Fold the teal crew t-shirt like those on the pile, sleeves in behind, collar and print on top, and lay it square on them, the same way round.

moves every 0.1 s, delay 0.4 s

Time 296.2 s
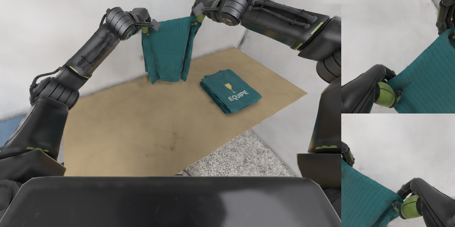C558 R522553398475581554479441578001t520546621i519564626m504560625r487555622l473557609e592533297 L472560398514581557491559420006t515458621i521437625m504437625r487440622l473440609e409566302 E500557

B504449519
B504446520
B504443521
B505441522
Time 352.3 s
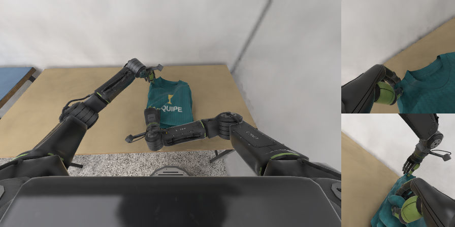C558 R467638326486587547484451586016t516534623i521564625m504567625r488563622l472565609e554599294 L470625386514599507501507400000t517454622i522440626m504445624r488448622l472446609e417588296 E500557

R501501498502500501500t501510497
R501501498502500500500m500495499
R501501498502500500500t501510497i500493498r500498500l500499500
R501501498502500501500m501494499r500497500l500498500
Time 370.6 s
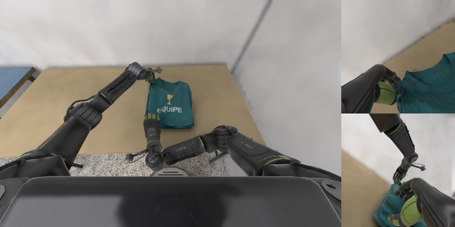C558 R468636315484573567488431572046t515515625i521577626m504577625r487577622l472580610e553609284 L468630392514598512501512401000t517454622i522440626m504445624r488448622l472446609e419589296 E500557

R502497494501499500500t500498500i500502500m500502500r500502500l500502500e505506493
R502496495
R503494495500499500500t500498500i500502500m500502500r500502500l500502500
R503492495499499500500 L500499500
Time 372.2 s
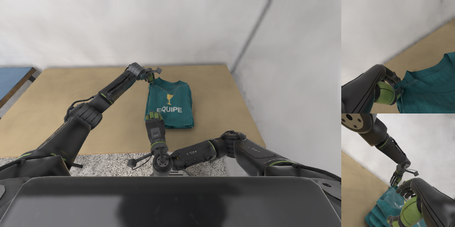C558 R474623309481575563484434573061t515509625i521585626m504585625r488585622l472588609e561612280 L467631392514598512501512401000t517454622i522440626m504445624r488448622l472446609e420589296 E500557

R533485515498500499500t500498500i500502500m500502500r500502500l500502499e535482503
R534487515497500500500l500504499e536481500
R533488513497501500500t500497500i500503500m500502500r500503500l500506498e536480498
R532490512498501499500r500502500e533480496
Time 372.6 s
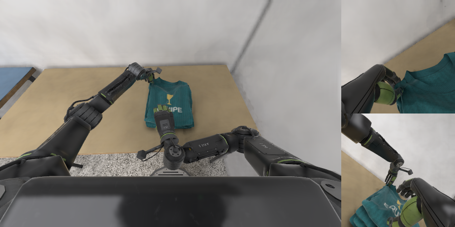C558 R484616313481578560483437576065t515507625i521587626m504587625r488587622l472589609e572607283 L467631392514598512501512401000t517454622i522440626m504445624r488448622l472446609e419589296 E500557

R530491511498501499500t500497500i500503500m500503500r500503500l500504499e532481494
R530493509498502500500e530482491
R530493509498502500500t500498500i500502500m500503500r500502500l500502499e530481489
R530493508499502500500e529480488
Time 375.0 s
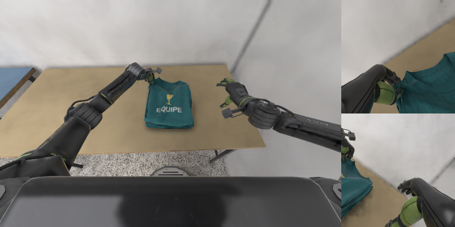C558 R557604336489586549490450586090t515495625i521600626m503599625r487599622l473596606e628561250 L467631392514598512501512401000t517454622i522440626m504445624r488448622l472446609e419589296 E500557

hold
R497499498 L498499499
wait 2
R498499499
hold
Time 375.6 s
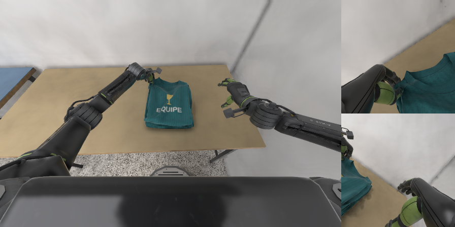C558 R558604336489586550491450586090t515495625i521600626m503599625r487599622l473596606e629560249 L467631392514598512501512401000t517454622i522440626m504445624r488448622l472446609e419589296 E500557

hold
L499500498
L499501498
L500502498
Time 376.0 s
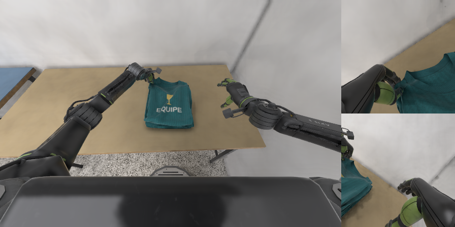C558 R557604336489586550491450586090t515495625i521600626m503599625r487599622l473596606e629561249 L467631392514598512501512401000t517454622i522440626m504445624r488448622l472446609e419589296 E500557

L500502499
Lt500489495i498513495m501502499r500499500l500498500
L499499501t498503500i499505498m500497501r500494500l500494500
L499499502t498512502i499499499m500494501r500492500l501493500
L499499502t498515503i500497500m500493502r500491500l500493500
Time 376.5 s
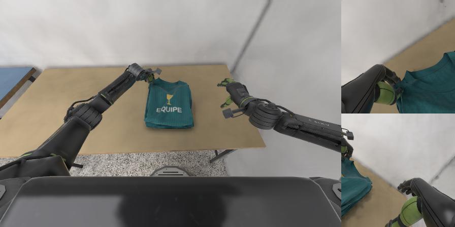C558 R557604336489586550491450586090t515495625i521600626m503599625r487599622l473596606e629561249 L467632392514598512501512401000t517454622i522440626m504445624r488448622l472446609e419589296 E500557

L499499502t498517502i500493500m500492501r500492500l500493500
L499498502t499510501i500494500r500494500l500493500
L498498502t500506500i500494500m500495500r500494500l500492500
L499498502t501504500i500495500m500496500r500495500l500494500
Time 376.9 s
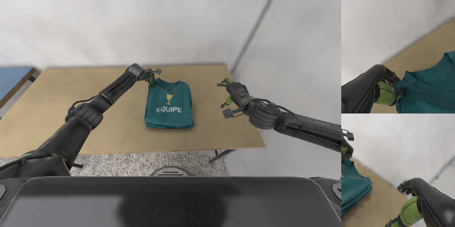C558 R557604336489586550491450586090t515495625i521600626m503599625r487599622l473596606e629561249 L467632393514598512501512401001t516458622i521442625m504442624r488443622l472441609e420589296 E500557

L499498502t500505500i500495500m500494500r500494500l500494500
L499499502i500496500l500496500
L499499502t500506500i500494500m500494500r500494500l500494500
L499498502t500505500i500495500m500495500
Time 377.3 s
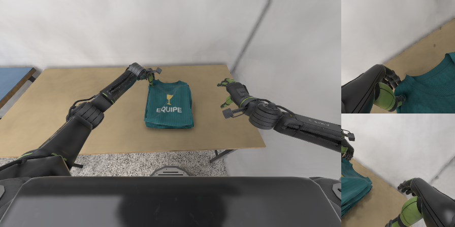C558 R557604336489586550491450586090t515495625i521600626m503599625r487599622l473597606e628561249 L467632394514598512501512401024t515473624i521434625m504434625r488434622l473432609e420589297 E500557

L499498501t500507500i500494500m500494500r500494500l500494500
L499499501
L499498501i500497500m500497500r500497500l500497500
L499496500t500503500i500498500m500498500r500497500l500498500
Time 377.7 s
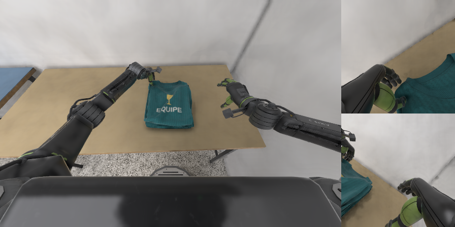C558 R557604336489586550491450586090t515495625i521600626m503599625r487599622l473597606e629561249 L467632395514598512501512401035t515478624i521428625m504428625r488427622l473425609e422588298 E500557

L499495499i500498500r500498500
L499494499t500502500i500498500m500498500r500498500l500498500
L499494500
L498493500t500502500i500498500m500498500r500498500l500498500
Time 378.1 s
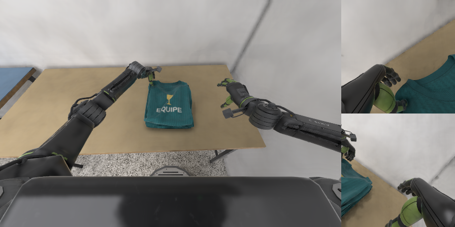C558 R557604336489586550491450586090t515495625i521600626m503599625r487599622l473597606e628561249 L467632396514598512501512401047t515484624i521422625m504422625r488422622l473419610e423587298 E500557

L499493499
L499492499t500503500i500498500m500498500r500498500l500498500
L499491499
L498491499t500503500i500497500m500498500r500498500l500498500
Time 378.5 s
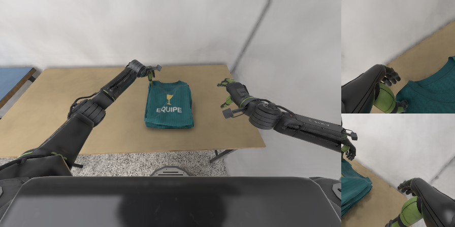C558 R557604336489586550491450586090t515495625i521600626m503599625r487599622l473597606e629561249 L467630397514598512501512401051t515486624i521420625m504420625r487419622l473417610e422587299 E500557

L498491499i500498500m500498500r500498500
L499490499501500500500t500503500i500497500m500497500r500497500l500498500
L498488497502500501500
L497488495503500501500t501503500i500497500m500497500r500497500l500497499
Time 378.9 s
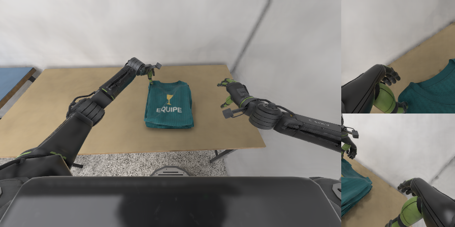C558 R557604336489586550491450586090t515495625i521600626m503599625r487599622l473597606e628561249 L467627397514598512501512401056t515489624i521418625m504418625r487417622l473415610e422586299 E500557

L495487492503501500500e486498496
L492485488503501500500t500503500i500497500m500497500r500497500l500498499
L490483485504500501500t500502500l501500500
L489484483504500501500t500503500i500497500m500497500r500497500l500499500
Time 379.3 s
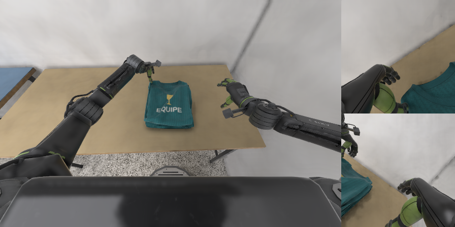C558 R557604336489586549491450586090t515495625i521600626m503599625r487599622l473597606e628561249 L466623397513598513501513401062t514492624i521415625m504415625r487414622l472412609e420585299 E500557

L488485481504501501500
L487486480504501501500t500503500i500497500m500497500r500497500l499497499
L486488479503500501500l500497499
L486489479503500501500t500503500i500498500m500497500r500497500l500497499
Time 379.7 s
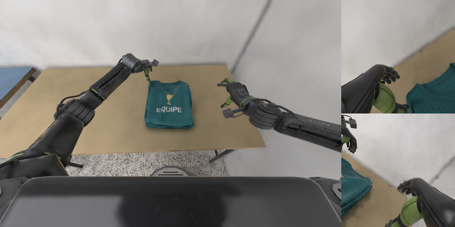C558 R557604336489586549491450586090t515495625i521600626m503599625r487599622l473597606e629561249 L464617392512597519500519402068t515495624i521412625m504412625r487411622l473410608e413585296 E500557

L486491479504501500500t500502500
L486492479504501500500t500502500i500498500m500498500r500498500l500498499
L485493478504501501500
L484493477504501501500t500502500i500498500m500498500r500498500
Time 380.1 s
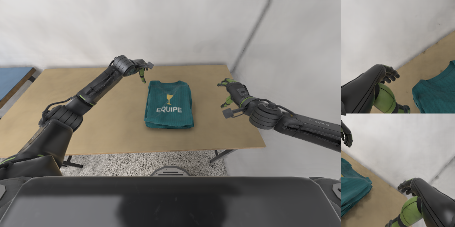C558 R557604336489586550491450586090t515495625i521600626m503599625r487599622l473597606e629561249 L458611384511596525499525403074t515498624i521408626m504409625r487408622l472407608e403586290 E500557

L483493477504500500500
L484494476504500500500t500502500i499498500m500498500r500498500l499497499e478494479
L483495475504501501500
L483495475503501501500t500502500i500498500m500498500r500498500l499496498
